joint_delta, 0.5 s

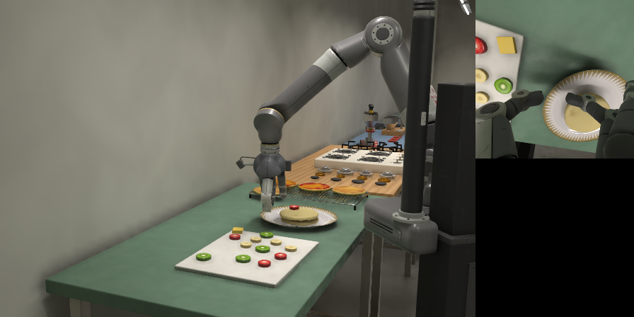R joints -33 21 25 114 -29 56 80, 341 385 66, 3 -2 -100, 88 -47 3, 37, tips 0 -31 158, 30 125 157, 0 29 160, -30 123 159. Torso joints 666. Base. Camera -1220 970 510, 94 -29 -17, -29 -96 1

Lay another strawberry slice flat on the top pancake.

R360568482409479538807501t500500500i500500500m500500500r500503497 B500500500
